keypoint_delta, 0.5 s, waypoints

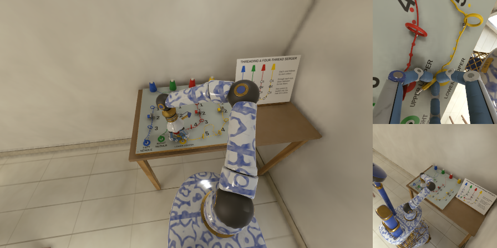R -25 644 412, 29 94 -16, 1 -17 -99, 10, tips 0 -13 132, 10 6 131, -11 7 133. Base. Head -6 51. Camera 1427, 0 78 62, 100 0 0

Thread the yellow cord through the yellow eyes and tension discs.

R500502500500501504500499496t500499500i503501501m498500500 B500500499 E501500
